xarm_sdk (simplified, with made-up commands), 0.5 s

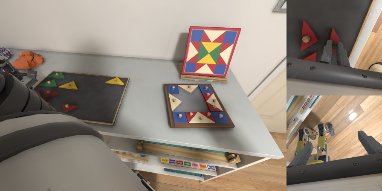R 274 -296 1059, 0 0 -100, 0 -100 0, 110. L 67 641 834, 7 -11 -99, -84 -54 0, 12. Base. Head 39 47. Camera 102 50 1247, 53 43 -74, 63 -78 0
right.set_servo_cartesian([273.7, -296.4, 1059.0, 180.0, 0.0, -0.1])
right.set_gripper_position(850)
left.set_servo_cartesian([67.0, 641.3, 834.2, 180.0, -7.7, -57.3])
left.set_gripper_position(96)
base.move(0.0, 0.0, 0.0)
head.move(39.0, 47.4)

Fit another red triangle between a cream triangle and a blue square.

right.set_servo_cartesian([273.9, -296.3, 1059.1, 180.0, 0.0, -0.1])
left.set_servo_cartesian([121.6, 586.4, 878.7, 180.0, -7.6, -52.1])
left.set_gripper_position(4)
base.move(-0.2, 0.0, 0.0)
head.move(38.9, 47.4)
